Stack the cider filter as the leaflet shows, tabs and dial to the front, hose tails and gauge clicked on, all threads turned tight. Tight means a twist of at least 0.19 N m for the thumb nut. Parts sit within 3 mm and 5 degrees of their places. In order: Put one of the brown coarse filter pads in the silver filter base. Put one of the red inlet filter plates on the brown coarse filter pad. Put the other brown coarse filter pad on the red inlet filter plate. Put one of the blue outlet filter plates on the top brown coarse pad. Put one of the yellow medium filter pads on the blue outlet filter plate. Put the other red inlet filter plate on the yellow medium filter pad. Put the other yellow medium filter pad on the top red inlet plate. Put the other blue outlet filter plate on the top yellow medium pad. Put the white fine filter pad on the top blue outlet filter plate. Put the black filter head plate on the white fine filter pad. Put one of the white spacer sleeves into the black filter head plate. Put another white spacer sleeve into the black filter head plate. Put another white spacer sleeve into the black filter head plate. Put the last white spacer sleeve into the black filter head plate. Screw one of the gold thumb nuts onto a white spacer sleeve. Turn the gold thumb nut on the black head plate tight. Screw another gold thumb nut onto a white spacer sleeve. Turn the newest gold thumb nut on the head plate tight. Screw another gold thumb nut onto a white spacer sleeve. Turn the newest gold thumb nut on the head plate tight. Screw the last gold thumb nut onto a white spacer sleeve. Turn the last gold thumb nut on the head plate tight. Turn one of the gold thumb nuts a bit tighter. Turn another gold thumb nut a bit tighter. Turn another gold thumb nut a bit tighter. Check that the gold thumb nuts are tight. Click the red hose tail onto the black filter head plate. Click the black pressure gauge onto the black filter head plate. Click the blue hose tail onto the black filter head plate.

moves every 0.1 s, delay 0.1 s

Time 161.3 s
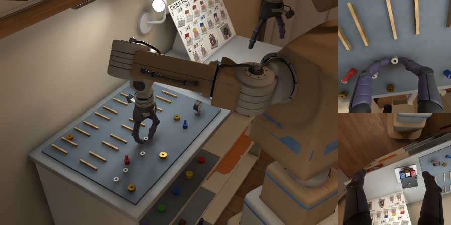C539 R587656546500600500415500448126t500426646i500574647e642573540 L481717483500600500569500572025t500521646i500480647e478615439

hold
Lt500495500i500505500
hold
Lt500495500i500505500
Lt500495500i500505500
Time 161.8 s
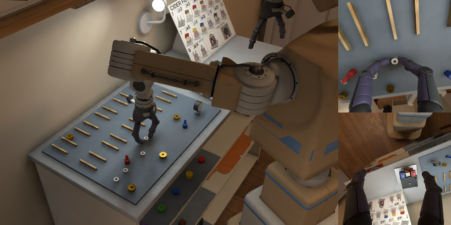C539 R587656546500600500415500448126t500426646i500574647e642573539 L481717483500600500569500572020t500518646i500482647e478615439

Lt500495500i500505500
L501500499t500495500i500505500
Lt500499499i500501499
Lt500496498i500506497
